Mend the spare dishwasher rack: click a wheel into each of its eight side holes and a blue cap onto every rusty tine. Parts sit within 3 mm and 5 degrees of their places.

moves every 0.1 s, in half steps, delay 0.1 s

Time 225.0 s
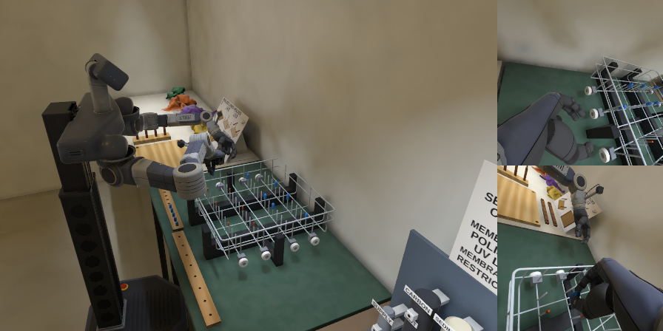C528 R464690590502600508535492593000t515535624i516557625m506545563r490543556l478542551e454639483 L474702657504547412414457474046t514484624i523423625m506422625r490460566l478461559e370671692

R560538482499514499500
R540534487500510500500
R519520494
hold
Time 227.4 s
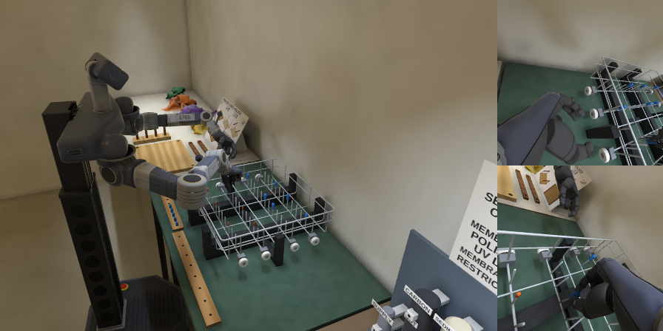C528 R480707587503600504546495589002t515534625i516558626m506545563r490543556l478542551e455647484 L474702657504547412414457474046t514484624i523423625m506422625r490460566l478461559e370671692

R499488496499500501500t501497500i500504500
R496478493494500503500t500497500
R492480486494500503500m500500502r500498502l500499501e499476499
R488488481494500503500i499502500m500500504r500498506l501498505
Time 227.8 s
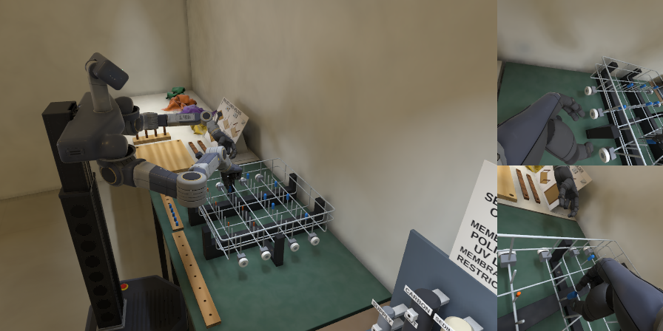C528 R479704586502600502546498589007t515531625i516561626m506545563r490542556l478542551e455646484 L474702657504547412414457474046t514484624i523423625m506422625r490460566l478461559e370671692

R492496486m500499504r500500505l500499504
R496504493m500499507r500499504l500499503
R499514493m500500505r500500502l500500502
R497520491m500501504r500500502
